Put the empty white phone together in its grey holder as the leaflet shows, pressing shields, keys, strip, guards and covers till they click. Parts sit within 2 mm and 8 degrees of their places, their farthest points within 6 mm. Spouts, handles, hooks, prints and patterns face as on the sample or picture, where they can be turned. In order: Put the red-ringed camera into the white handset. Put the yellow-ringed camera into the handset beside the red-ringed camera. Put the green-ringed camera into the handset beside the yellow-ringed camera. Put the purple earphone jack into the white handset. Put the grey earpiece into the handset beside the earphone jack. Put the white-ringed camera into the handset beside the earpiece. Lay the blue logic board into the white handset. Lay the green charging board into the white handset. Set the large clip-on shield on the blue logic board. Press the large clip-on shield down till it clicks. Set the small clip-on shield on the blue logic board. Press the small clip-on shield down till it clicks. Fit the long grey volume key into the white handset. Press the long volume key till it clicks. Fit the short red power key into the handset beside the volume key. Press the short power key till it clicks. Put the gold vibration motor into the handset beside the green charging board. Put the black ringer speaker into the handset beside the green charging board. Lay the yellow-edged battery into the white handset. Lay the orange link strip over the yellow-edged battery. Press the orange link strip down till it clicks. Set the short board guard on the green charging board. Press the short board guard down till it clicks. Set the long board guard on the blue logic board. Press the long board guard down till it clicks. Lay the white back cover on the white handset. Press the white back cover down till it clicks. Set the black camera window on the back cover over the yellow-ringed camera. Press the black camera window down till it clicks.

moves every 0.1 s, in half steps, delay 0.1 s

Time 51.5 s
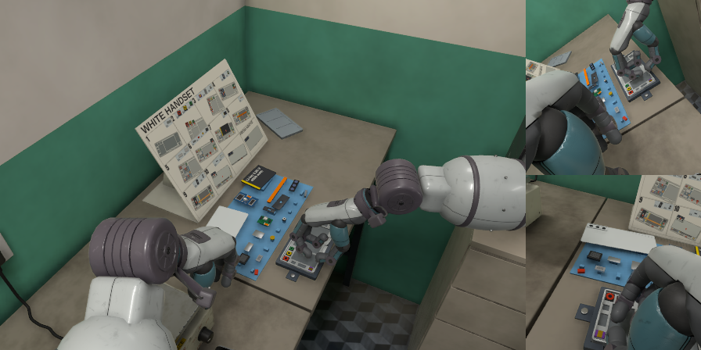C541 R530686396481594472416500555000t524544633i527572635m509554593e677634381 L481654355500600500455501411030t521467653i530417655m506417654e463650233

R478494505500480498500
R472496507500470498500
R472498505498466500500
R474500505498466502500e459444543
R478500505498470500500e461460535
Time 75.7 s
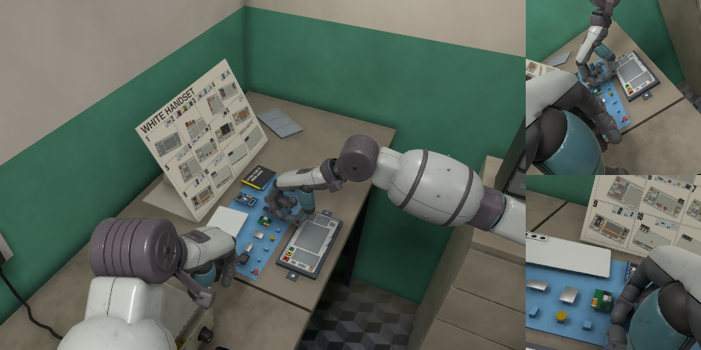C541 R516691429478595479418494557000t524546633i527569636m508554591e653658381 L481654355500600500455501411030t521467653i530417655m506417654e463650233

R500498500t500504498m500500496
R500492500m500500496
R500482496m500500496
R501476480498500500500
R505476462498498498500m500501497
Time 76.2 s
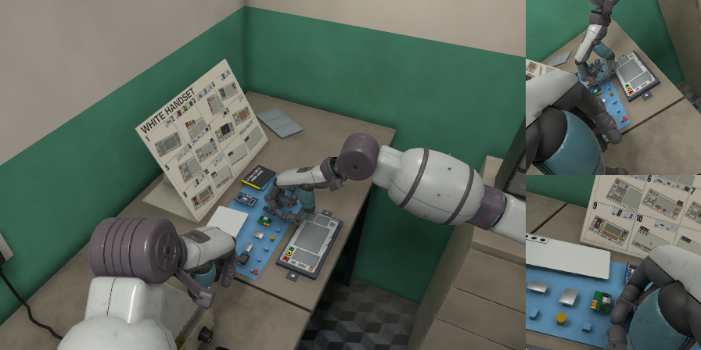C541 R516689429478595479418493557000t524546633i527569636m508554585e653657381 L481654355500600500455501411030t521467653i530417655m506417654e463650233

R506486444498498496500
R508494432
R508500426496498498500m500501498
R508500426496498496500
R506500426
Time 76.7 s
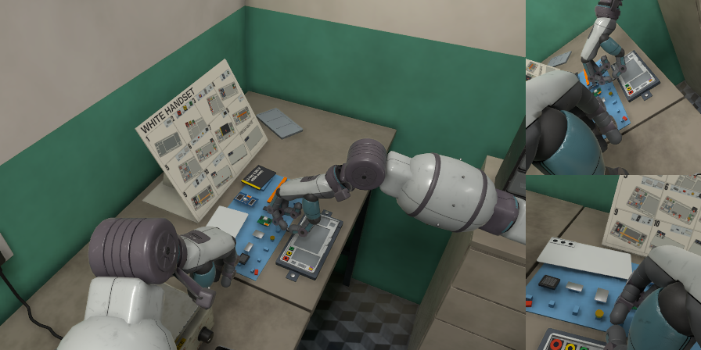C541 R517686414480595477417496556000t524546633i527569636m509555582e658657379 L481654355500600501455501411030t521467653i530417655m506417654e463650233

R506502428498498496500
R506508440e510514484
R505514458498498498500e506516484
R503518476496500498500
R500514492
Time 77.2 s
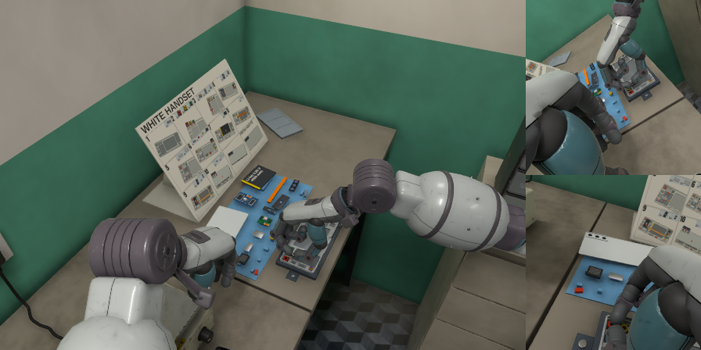C541 R519687397482595475416499555000t524546633i527569636m509555580e661660375 L481654355500600500455501411030t521467653i530417655m506417654e463650233

R500508500
hold
hold
hold
R500502500
R498508502502498500500
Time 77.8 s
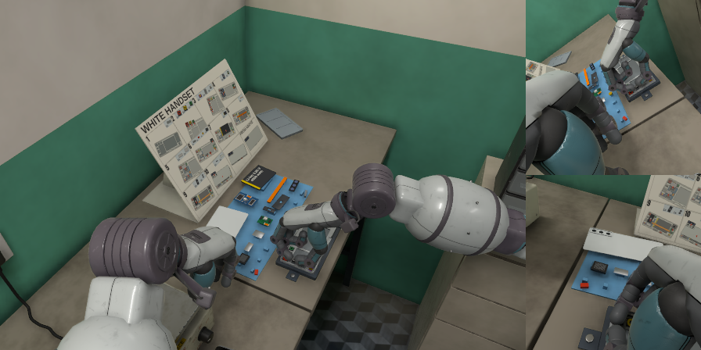C541 R519689396483595474417500555000t524546633i527569636m509555580e661661374 L481654355500600501455501411030t521467653i530417655m506417654e463650233

R498510502
R498508502
R500506500
hold
hold
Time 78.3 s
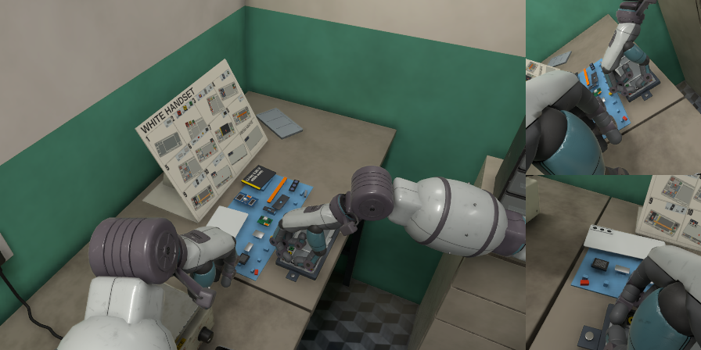C541 R519691396483595475416500554000t524546633i527569636m509555580e661661374 L481654355500600500455501411030t521467653i530417655m506417654e463650233

hold
Rt500503499i500497499
Rt500501500i500499500
R500498500t500499500i500501500
R500492500
R500484502t500498500i500502500
R506482510t500499500i500502500m500499505
R510484516m500500507
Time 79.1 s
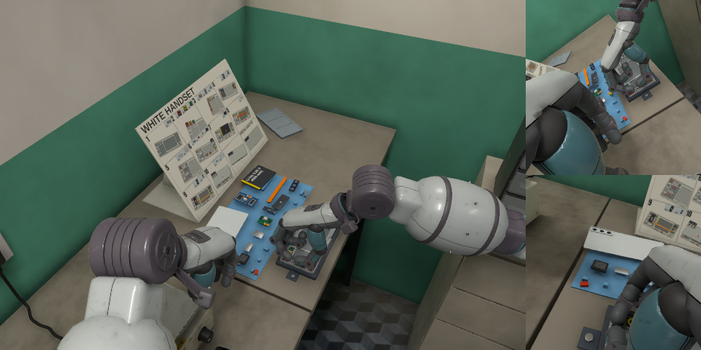C541 R519689397483595475416499554000t524544634i527570636m509555580e661661374 L481654355500600500455501411030t521467653i530417655m506417654e463650233

R510492516t500501500m500500507
R508496512m500500507
R504500506m500499506
hold
hold
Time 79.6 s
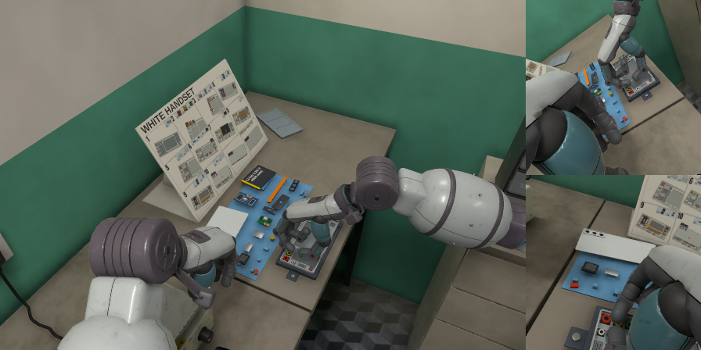C541 R521687400483595475416499554000t524545634i527572636m509554591e663658375 L481654355500600501455501411030t521467653i530417655m506417654e463650233

R498492502t500498500i499502500
R496486508
R487486524502500498500i500501500
R477492541506502496500
R468494559510502494500
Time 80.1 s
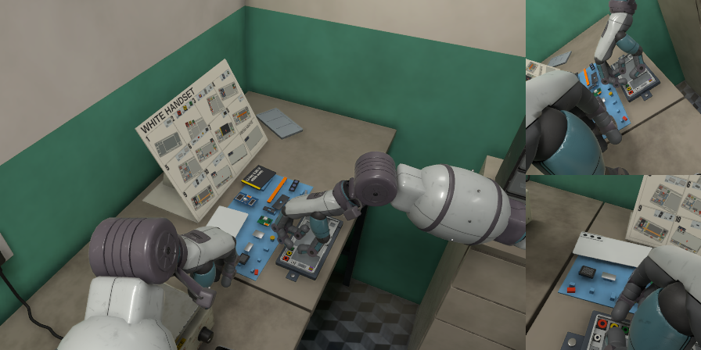C541 R520685402484595475416500554000t524543634i527573636m509554593e661657377 L481654355500600501455501411030t521467653i530417655m506417654e463650233

R460498569510502492500
R456498573512502492500
R456498575512504494500
R458498573512504494500
R458500573512504494500
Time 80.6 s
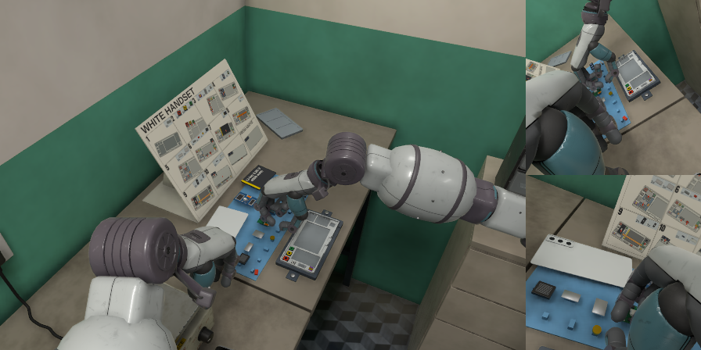C541 R510685420490598484417501556000t524543634i527573636m509554593e647653387 L481654355500600500455500411030t521467653i530417655m506417654e463650233

R458500573514502494500
R458500575514502492500
R458498573514504492500
R458500569512504494500
R466502557512502494500
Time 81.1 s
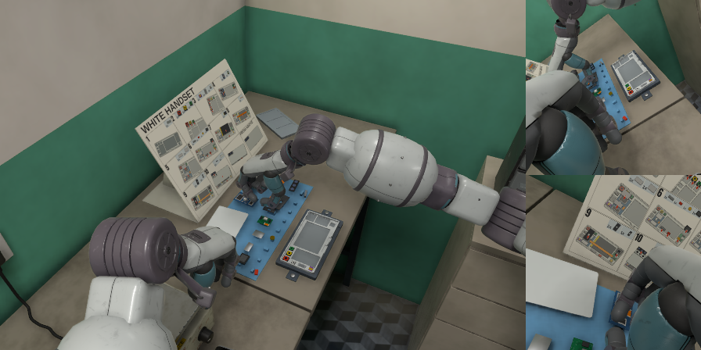C541 R499684439497600494419501558000t524543634i527573636m509554593e629653392 L481654355500600500455500411030t521467653i530417655m506417654e463650233

R473502543510502496500
R485504524
R494508512
hold
hold
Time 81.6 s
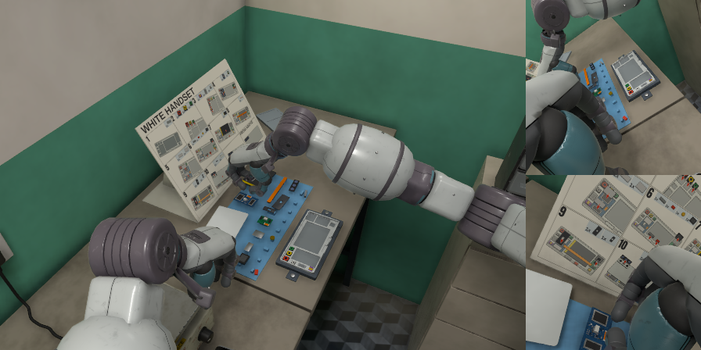C541 R493685450500600500420500559000t524543634i527573636m509554593e619653394 L481654355500600500455500411030t521467653i530417655m506417654e463650233

hold
R496506496
R494510494
R494514492
R494512492
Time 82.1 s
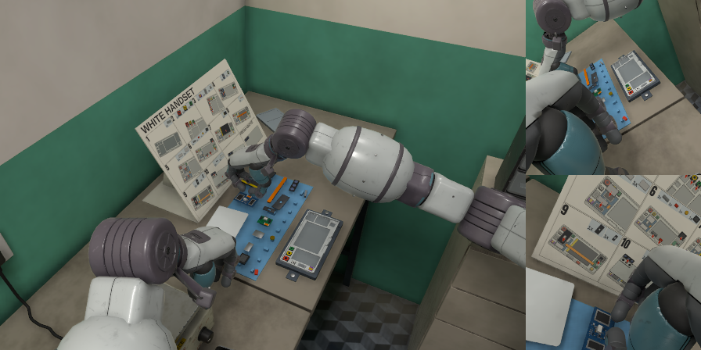C541 R493687449500600500420500559000t524543634i527573636m509554593e619654393 L481654355500600501455501411030t521467653i530417655m506417654e463650233

R494512492
R496512492
R498512496
R498508498
R500504500
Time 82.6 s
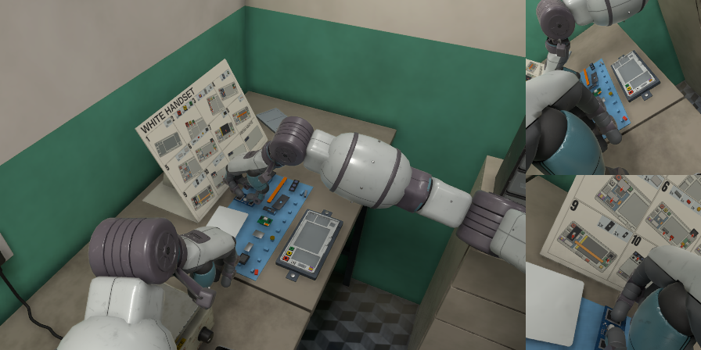C541 R491690447500600500420500559000t524543634i527573636m509554593e618655392 L481654355500600500455501411030t521467653i530417655m506417654e463650233

hold
Rt500504500i500496500
Rt500506500i500495500
Ri500495500
Rt500504500i501495500
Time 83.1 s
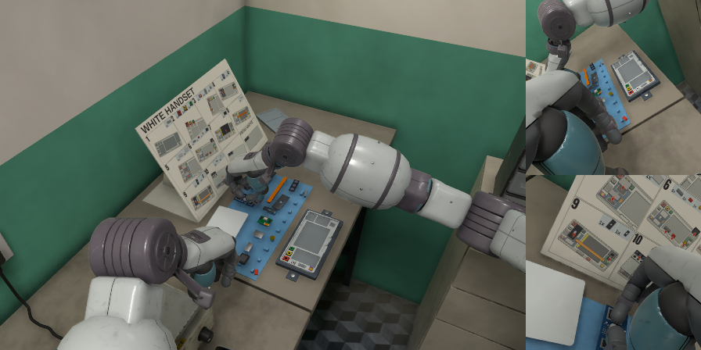C541 R491691447500600500420500559000t524546634i527570636m509554593e618655392 L481654355500600501455501411030t521467653i530417655m506417654e463650233

Rt500500499i500498499
Rt501503497i501496497m500500497
Rm500499496
Rt501505498i501496498
Rm500500496
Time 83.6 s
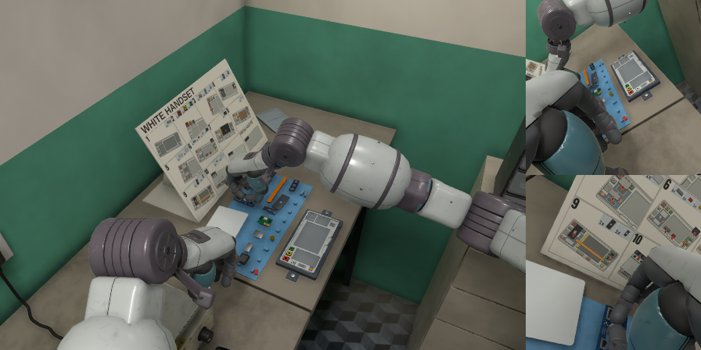C541 R491691447500600500420500559000t524546634i527569636m509554590e618655392 L481654355500600500455501411030t521467653i530417655m506417654e463650233

R500494500m500500496
R500486500m500500496
R506480492m500500496
R517478475500498500500
R533482457
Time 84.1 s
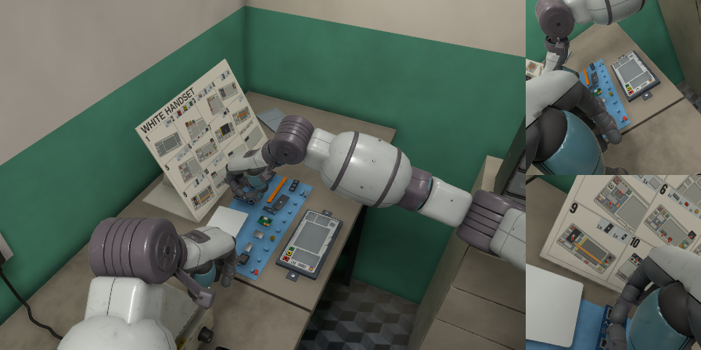C541 R492688447500600500419500559000t524547634i527569636m509554584e619655392 L481654355500600500455501411030t521467653i530417655m506417654e463650233

R546490439500498500500m500501498
R554498426
R558502422
R558502420498498498500
R558502420
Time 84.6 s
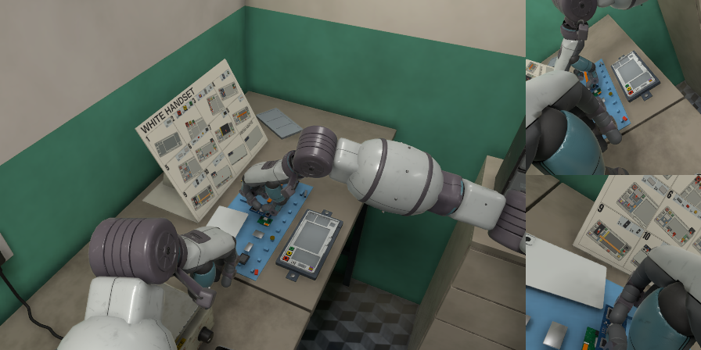C541 R504686431499600501419499558000t524547634i527569636m509555581e636653391 L481654355500600501455501411030t521467653i530417655m506417654e463650233

R560500420498498500500
R560502420498498500500
R558502422
R554502428498498498500
R544506441
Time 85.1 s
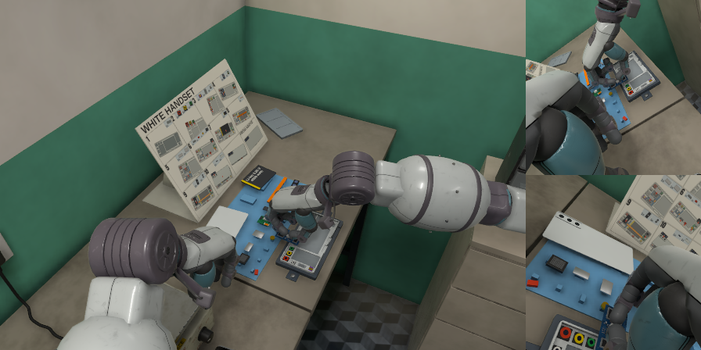C541 R519686410499600501418498557000t524547634i527569636m509555581e655648386 L481654355500600501455501411030t521467653i530417655m506417654e463650233

R531516457498498500500
R519522473
R508518490
R502510498
hold
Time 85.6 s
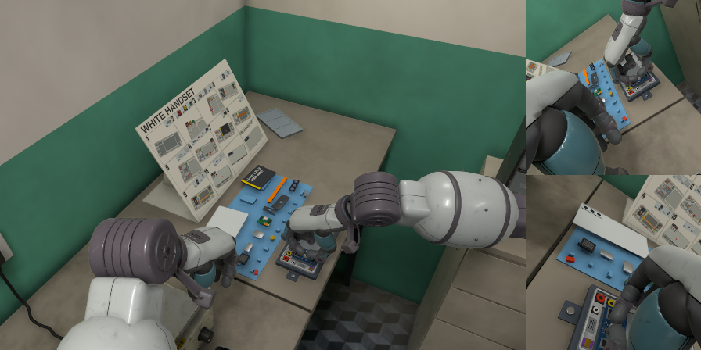C541 R527689400499600500417499556000t524547634i527569636m509555581e664648382 L481654355500600501455501411030t521467653i530417655m506417654e463650233

R500502500
hold
hold
R500500500498498500500
R500502500496498500500
R500504500496498502500
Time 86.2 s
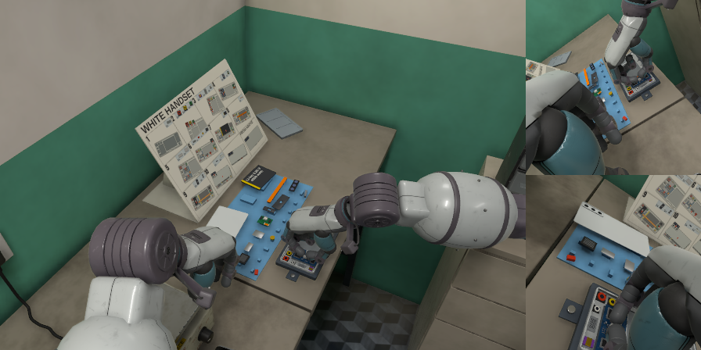C541 R527690400499600500417499556000t524547634i527569636m509555581e664648382 L481654355500600501455501411030t521467653i530417655m506417654e463650233

R500504500
R500504500498500500500
hold
hold
hold
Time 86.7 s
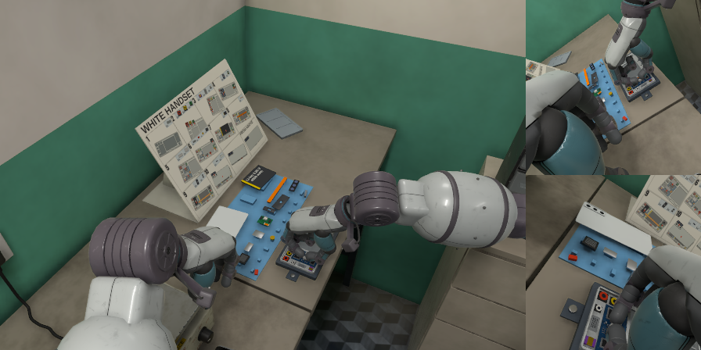C541 R527691400498600497417500555000t524547634i527569636m509555581e664648382 L481654355500600501455501411030t521467653i530417655m506417654e463650233

R502500500
hold
hold
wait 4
R500502500
R500504500
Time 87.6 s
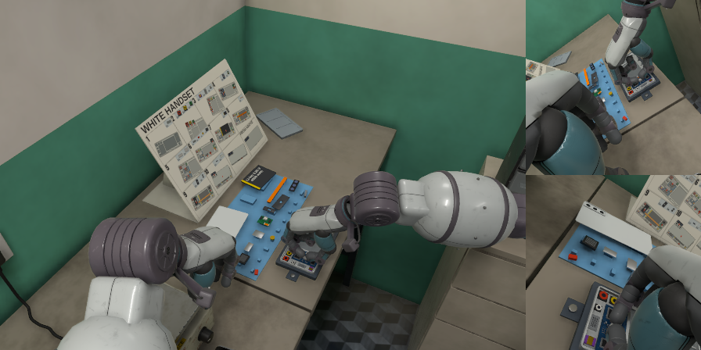C541 R527691400498600497417500555000t524547634i527569636m509555581e664648382 L481654355500600500455501411030t521467653i530417655m506417654e463650233

R500504500t500503498i500496498
Rt500501499i500499499
Rt500499500i500501500
hold
Rt500499500i500502500
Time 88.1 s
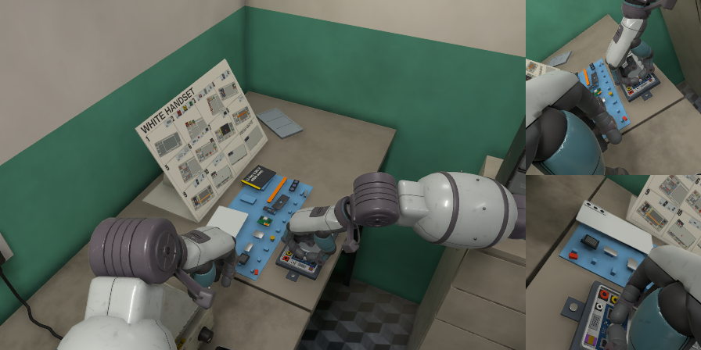C541 R527691400498600497417500555000t524546634i527569636m509555581e664649381 L481654355500600500455501411030t521467653i530417655m506417654e463650233

Rt500498500i500503500m500500504
Rm500500507
Ri500501500m500500508
R500498500m500500507
R500492500
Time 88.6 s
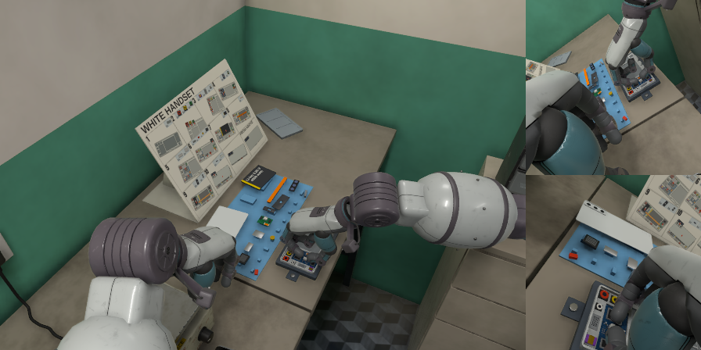C541 R527691400498600497417500555000t524545634i527572636m509554589e664649381 L481654355500600500455501411030t521467653i530417655m506417654e463650233

R500484500m500500503
R504478506
R506476510
R506486510
R506494510
